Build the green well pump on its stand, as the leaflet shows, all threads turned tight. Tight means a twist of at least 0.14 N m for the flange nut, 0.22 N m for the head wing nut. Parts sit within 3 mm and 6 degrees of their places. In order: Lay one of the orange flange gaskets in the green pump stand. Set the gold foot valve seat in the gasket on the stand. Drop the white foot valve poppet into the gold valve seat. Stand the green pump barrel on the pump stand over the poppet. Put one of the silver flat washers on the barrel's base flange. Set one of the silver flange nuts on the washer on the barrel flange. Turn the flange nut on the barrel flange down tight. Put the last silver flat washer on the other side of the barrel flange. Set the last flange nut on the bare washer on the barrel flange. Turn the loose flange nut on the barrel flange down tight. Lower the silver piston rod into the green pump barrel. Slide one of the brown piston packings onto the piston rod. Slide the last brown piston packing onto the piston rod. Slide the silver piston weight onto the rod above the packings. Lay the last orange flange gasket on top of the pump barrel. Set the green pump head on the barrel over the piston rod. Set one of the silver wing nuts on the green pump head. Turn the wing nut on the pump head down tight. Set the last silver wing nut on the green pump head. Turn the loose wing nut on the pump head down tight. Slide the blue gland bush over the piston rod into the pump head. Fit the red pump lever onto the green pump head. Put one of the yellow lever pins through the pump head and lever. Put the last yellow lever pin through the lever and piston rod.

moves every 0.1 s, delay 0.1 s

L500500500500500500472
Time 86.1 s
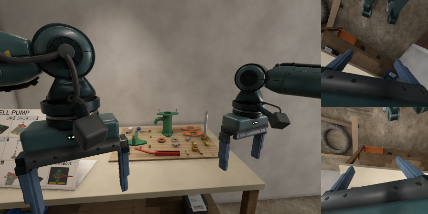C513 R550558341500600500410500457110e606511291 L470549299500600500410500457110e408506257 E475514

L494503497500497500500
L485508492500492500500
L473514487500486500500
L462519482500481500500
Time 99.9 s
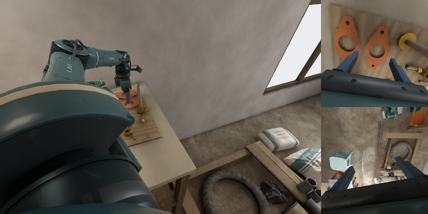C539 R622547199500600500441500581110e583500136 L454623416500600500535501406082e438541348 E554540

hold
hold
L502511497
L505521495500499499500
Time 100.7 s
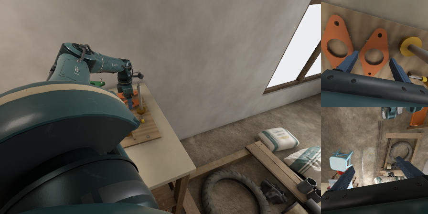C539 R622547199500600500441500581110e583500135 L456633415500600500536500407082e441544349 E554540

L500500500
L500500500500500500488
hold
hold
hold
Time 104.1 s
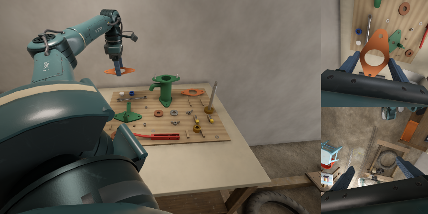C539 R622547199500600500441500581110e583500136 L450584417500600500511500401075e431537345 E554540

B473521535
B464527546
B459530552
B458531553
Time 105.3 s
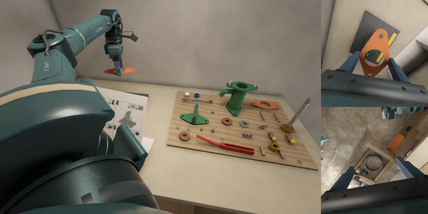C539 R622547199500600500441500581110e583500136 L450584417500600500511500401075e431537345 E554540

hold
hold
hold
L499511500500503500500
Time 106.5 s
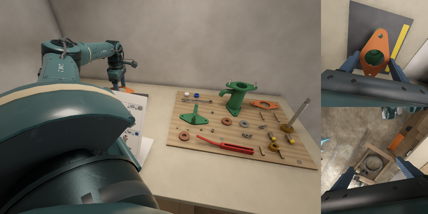C539 R622547199500600500441500581110e583500135 L447616418500600500486500401075e435541347 E554540

hold
hold
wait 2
L500500501
L500502501500501501500
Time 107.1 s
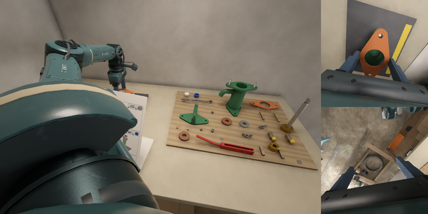C539 R622547199500600500441500581110e583500135 L447617418500600500486500401075e435541347 E554540

L500504501
L500504500
L500503500
L500503500
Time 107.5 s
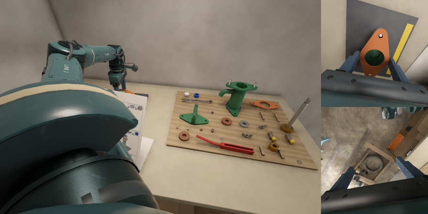C539 R622547199500600500441500581110e583500135 L447618419499600500485500401075e436542347 E554540

L500503500
L500504500
L500505500
L500506500
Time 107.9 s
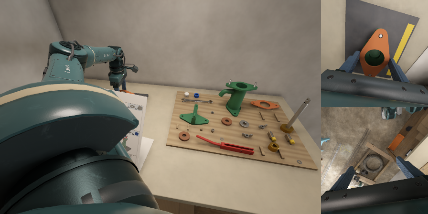C539 R622547199500600500441500581110e583500136 L447620419499600500485500401075e437542348 E554540

L500506500
L500506500
L500506500
L500506500
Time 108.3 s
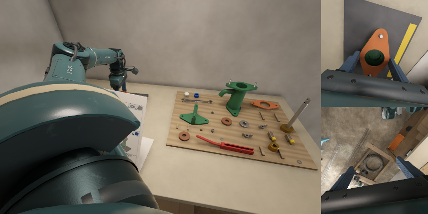C539 R622547199500600500441500581110e583500136 L447622419499600500485500401075e438543348 E554540

L500506500
L500506500501500500500
L500505500
L499504500
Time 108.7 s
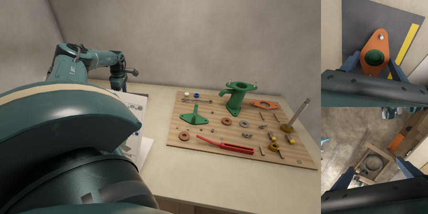C539 R622547199500600500441500581110e583500136 L447625419500600501485501401075e439544348 E554540

hold
L500500500
hold
hold
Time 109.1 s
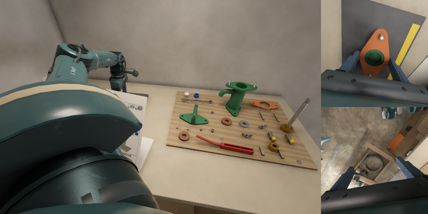C539 R622547199500600500441500581110e583500135 L447625419499600501485501401075e438544348 E554540

hold
hold
hold
L500500500500500500510
L500500500500500500509
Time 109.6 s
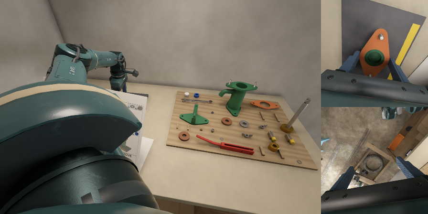C539 R622547199500600500441500581110e583500136 L447625419500600501485501401077e438544348 E554540

hold
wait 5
L499501500
hold
hold
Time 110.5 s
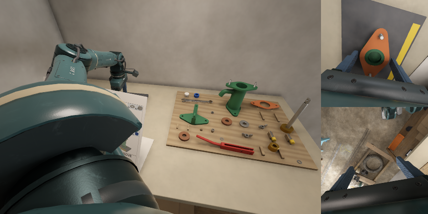C539 R622547199500600500441500581110e583500136 L447625419499600501485501401084e438544348 E554540

hold
L500488500499500500500
L502477499499500500464
L515470492499498499500
L531472485499495497500
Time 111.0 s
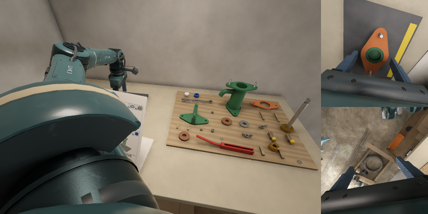C539 R622547199500600500441500581110e583500136 L448619418500600500486500401076e435541347 E554540

L546479480500493496500
L554488476500492495500
L558495474499492495500
L558498474499491494500
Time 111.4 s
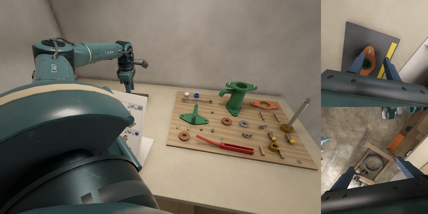C539 R622547199500600500441500581110e583500136 L467611410506600500496501400048e430540344 E554540

L560500473500491494500
L560501473500491494500
L559500474500491494500
L559500474500491494500
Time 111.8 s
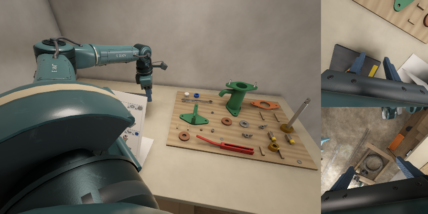C539 R622547199500600500441500581110e583500136 L492611399513599501508500400048e434540346 E554540

L558500474500492494500e519498510
L558500474500492494500e523498511
L559500475501491495500e525497511
L558500475501491495500e529499510
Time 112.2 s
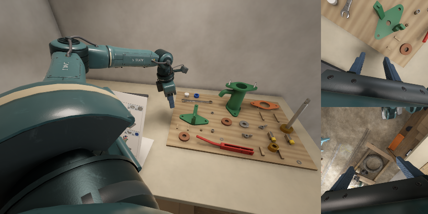C539 R622547199500600500441500581110e583500136 L517611388521598504520499402048e443540350 E554540

L559500475502491494500e532498510
L558501474502491494500
L558503475502491495500
L559505474501492495500
